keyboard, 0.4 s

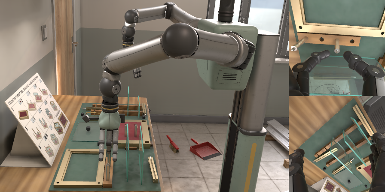R -77 435 1707, 0 100 0, 85 0 -53, 126, tips 0 -75 145, 23 74 147, 0 74 147, -23 74 147. L -101 546 1019, 0 100 0, -5 0 100, 25, tips 0 22 145, 23 -103 129, 0 -21 146, -23 -100 131. Base. Camera 656, 2 32 95, 100 -5 0

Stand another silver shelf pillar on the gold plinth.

L> f28
